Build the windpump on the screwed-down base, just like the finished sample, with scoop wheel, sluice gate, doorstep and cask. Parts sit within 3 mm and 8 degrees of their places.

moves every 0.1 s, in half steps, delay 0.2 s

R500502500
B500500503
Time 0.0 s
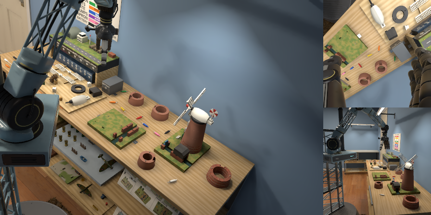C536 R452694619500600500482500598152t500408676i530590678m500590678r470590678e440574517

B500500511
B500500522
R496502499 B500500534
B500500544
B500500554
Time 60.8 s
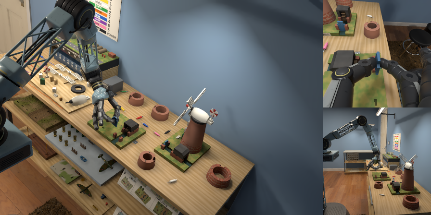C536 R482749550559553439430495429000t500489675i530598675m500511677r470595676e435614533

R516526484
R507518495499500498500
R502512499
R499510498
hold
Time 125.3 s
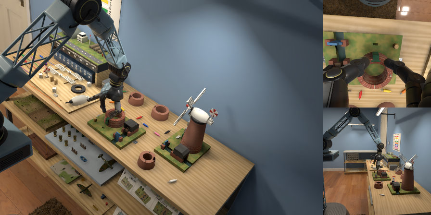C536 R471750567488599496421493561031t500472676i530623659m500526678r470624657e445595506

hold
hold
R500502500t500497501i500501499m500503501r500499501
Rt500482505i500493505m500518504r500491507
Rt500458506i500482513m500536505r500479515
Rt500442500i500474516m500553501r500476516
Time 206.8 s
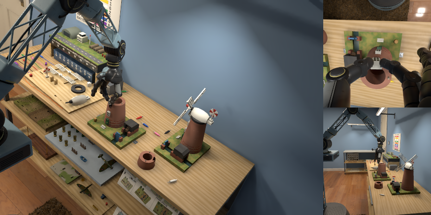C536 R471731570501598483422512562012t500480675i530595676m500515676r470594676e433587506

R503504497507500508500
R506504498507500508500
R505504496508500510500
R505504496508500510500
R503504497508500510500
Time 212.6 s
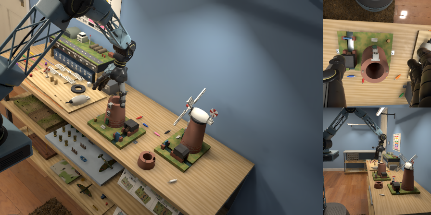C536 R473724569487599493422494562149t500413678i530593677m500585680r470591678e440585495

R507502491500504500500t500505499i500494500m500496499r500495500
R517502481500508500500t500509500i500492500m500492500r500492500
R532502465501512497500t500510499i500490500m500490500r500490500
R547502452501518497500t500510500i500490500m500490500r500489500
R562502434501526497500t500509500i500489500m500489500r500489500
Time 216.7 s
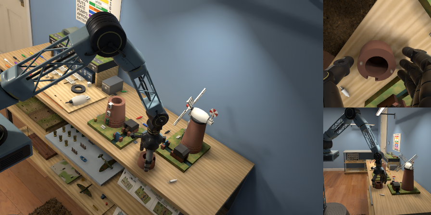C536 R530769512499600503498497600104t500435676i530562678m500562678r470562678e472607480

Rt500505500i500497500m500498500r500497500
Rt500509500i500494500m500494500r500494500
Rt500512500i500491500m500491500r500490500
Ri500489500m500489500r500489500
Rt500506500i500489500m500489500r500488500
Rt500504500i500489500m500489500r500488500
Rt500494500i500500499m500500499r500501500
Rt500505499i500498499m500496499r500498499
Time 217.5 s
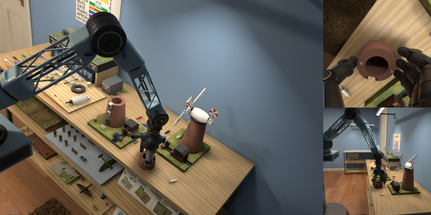C536 R530769512499600503498497600082t500446676i530551678m500551678r470550678e472608480

Rt500518498i500493499m500491499r500493499
Rt500529496i500486498m500485498r500486498
Rt500525497m500484499
Rt500530494i500484498m500472496r500483497
Rm500471496
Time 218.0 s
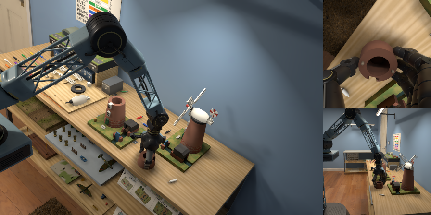C536 R530769512499600503498497600077t500451676i530541677m500551678r470541677e472608480

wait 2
R500498500
R500494500
R500486500
R500478500
R500470500
R500468500
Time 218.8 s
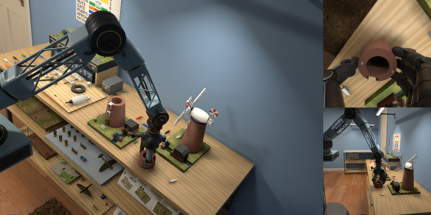C536 R530767512499600503498497600076t500450676i530540678m500549678r470539677e471607480

R500474500
R500482500499500503500
R500490500
hold
hold
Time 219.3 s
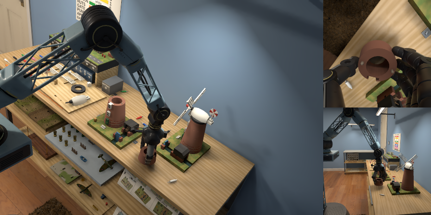C536 R530761512499600502498498600076t500450676i530540678m500549678r470539677e468602478

hold
R499492503500506500500
R496480506500512500500
R489464512500520500500
R485454518500530500500
R480438528499540498500
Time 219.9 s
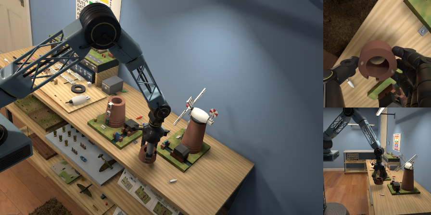C536 R529758513499600502504498600076t500450676i530540678m500549678r470539677e467601479

R472428535500548500500
R465420546500554500500
R461420552500558500500
R457424559500558500500
R452430563500558500500
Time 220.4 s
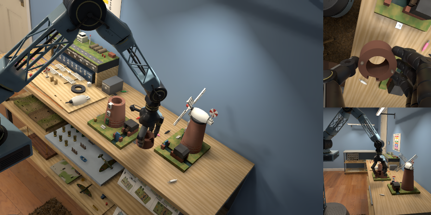C536 R523740521501600503543497590076t500450676i530539678m500549678r470539677e454590484

R450438568498558501500
R449446571498558501500
R446458576500558500500
R442468577500560500500e425482541
R439480581500560500500
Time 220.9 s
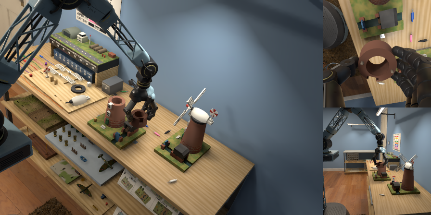C536 R510724538502600502583497556076t500450676i530539678m500549678r470539677e435581494

R439488585500558500500
R439496585498558501500
R439500585498558501500
R438504583500556500500
R442502577500552500500
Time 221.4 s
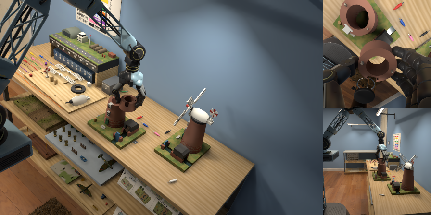C536 R494719559503600500600497506076t500450676i530539678m500549678r470539677e419580507

R452504563500544500500
R462508554500534500500
R473512537502524499500
R483514523502516499500
R493512509
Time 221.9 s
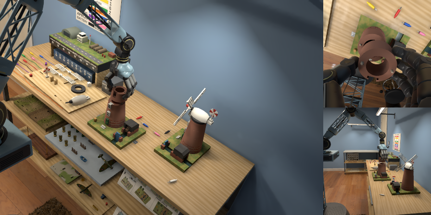C536 R481720577503600499594497467076t500450676i530539678m500549678r470539677e408584519

R499510503
R500508500
R500506500
R500504500500500500500
hold
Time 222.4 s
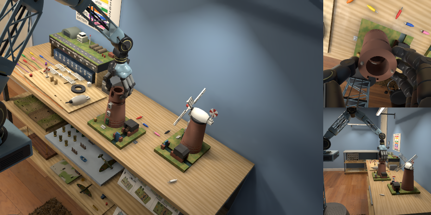C536 R480723579503600499593497463076t500450676i530539678m500549678r470539677e407586521

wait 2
R500502500
R500504500
R500508500
R499510498
R499512498
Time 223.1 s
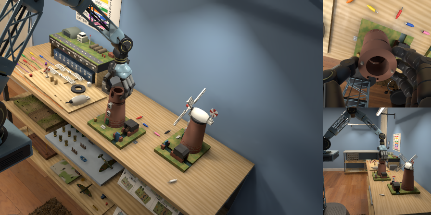C536 R480724579503600499593497463076t500450676i530539678m500549678r470539677e407586521

R500512500
R500512500
R500510500
R500510500
R500510500
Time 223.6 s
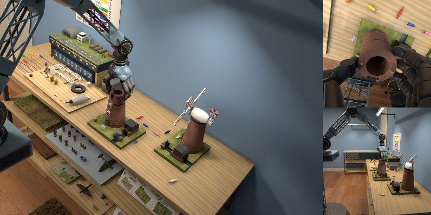C536 R480727579503600499593497463076t500450676i530539678m500549678r470539677e408587523

R500510500
R500506500
hold
hold
hold
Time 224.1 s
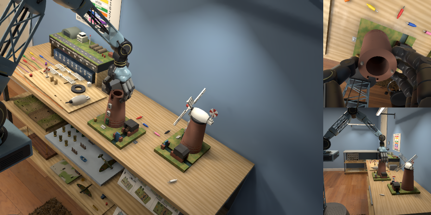C536 R480728579503600499593497463076t500450676i530539678m500549678r470539677e408588523

R500504500t500524496i500490498m500480497r500490498
Rt500508500i500496500m500493500r500496500
Rt500499500i500501500m500501500r500501500
hold
Ri500501500m500501500r500501500
Rt500499500i500501500r500501500
Rt500498500i500503500m500503500r500503500
Rt500494500i500510500m500507500r500510500
Rt500489500i500517500m500510500r500518500
Rt500489500i500516500m500510500r500516500
Rt500494500i500510500m500505500r500510500
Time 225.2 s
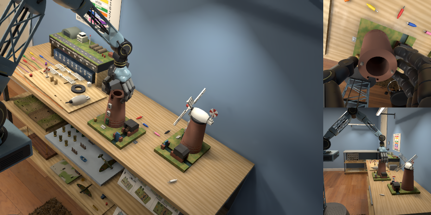C536 R480729579503600499593497463087t500445676i530547678m500555678r470546678e409588523

Rt500499500m500501500
Rm500498500
Rm500497500
Rt500501500
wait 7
R500500500
R500494500
R500488500
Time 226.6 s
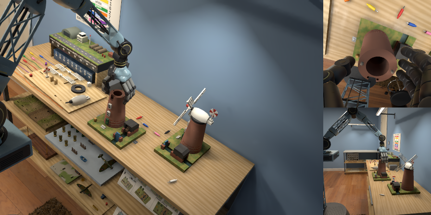C536 R480728579503600499593497463098t500438676i530559678m500560678r470559678e409588523

R498474501
R495464504
R491456505
R491458505
R490464508
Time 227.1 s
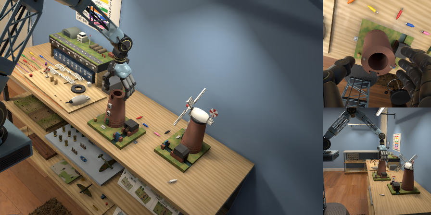C536 R479722579503600499593497463098t500438676i530559678m500559678r470559678e407586521

R490476508
R494490506
R499498503
hold
hold
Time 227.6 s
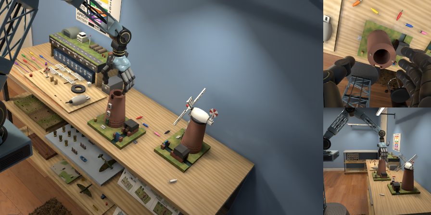C536 R477715581503600499593497463098t500438676i530559678m500559678r470559678e404583518

Rr500501500
Rt500495502i500510500m500505501r500509500
Rt500485503i500529498m500515502r500529498
Rt500476502i500543492m500524501r500544492
Rt500478500i500552481m500525499r500553481
Rt500482497i500536483r500536483
Rt500489497i500521486r500520486
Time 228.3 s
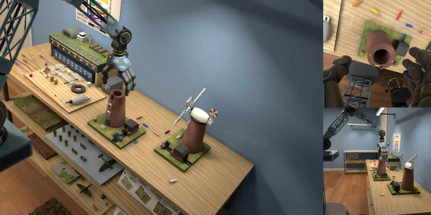C536 R477715581503600499593497463125t500425679i530585677m500574680r470585677e404583519

Rt500494498i500509493m500502499r500508493
hold
Rt500501500m500499500
R498502505t500505500m500495500
R491502512502502499500t500509500m500492500
